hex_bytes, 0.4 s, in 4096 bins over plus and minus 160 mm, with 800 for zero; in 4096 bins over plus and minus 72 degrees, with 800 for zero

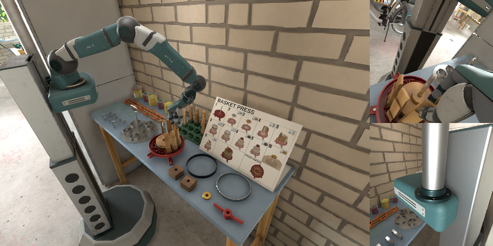R -83 534 806, -4 98 -21, -94 4 34, 0, tips 16 36 124, 16 55 126, 7 44 64. Base. Camera 1535, -4 55 84, 100 7 0

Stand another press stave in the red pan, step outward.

80E8058267CB7D37B3FFF800800800800800800800800800800800800
